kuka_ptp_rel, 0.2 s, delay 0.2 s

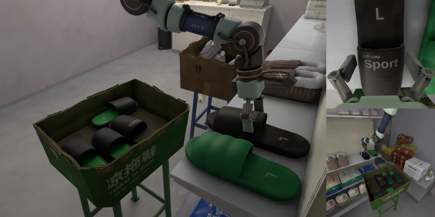R joints -56 23 57 -2 -66 6, 303 430 927, 17 19 -97, 76 -64 0, 96. Torso joints 508. Base. Camera 811 123 1306, -85 8 -52, 11 99 -2

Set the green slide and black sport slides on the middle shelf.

PTP_REL {A1 -0.34, A2 -5.21, A3 12.16, A4 -0.02, A5 -6.96, A6 0.12}
